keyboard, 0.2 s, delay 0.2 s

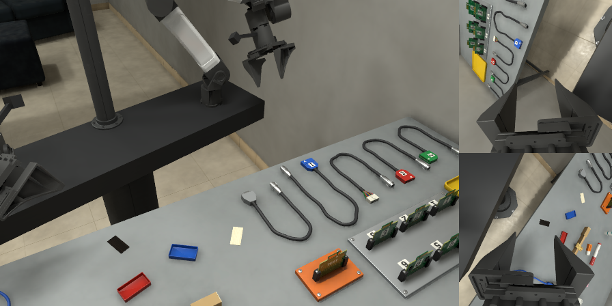R -336 457 500, 45 86 22, 81 -30 -49, 75. L 110 464 932, 34 82 -47, -76 53 38, 75. Camera 620, 0 61 79, 100 0 0

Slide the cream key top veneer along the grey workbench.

L> a10 f8 s42 i5 e14 l5
